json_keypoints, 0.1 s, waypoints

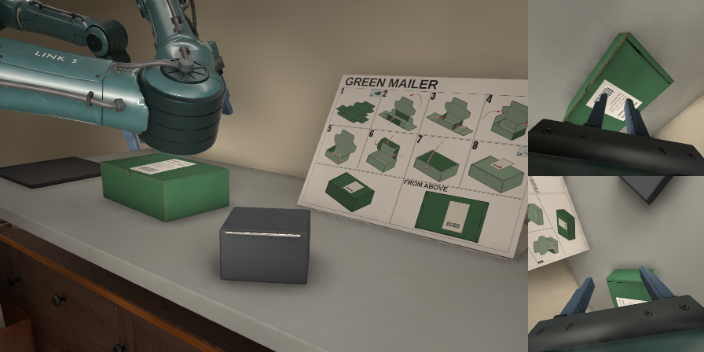R 502 -206 1056, 42 1 -91, -91 2 -42, 80. L 507 23 993, 26 -3 -97, 89 40 22, 31. Base. Camera -47 -865 1159, 70 67 -23, 69 -72 0
{"right": {"points": [451.1, -206.8, 1164.5, 546.8, -206.5, 1076.6, 456.4, -204.9, 1034.7]}, "left": {"points": [475.9, 26.0, 1109.1, 529.1, 32.9, 998.8, 484.0, 12.3, 987.4]}, "base": [0.0, 0.0, 0.000]}

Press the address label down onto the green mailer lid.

{"right": {"points": [449.9, -204.8, 1164.4, 546.4, -205.0, 1077.4, 456.4, -203.6, 1034.7]}, "left": {"points": [476.0, 54.4, 1128.9, 535.7, 63.8, 1020.4, 478.6, 38.0, 1005.8]}, "base": [-0.3, 0.3, 0.000]}
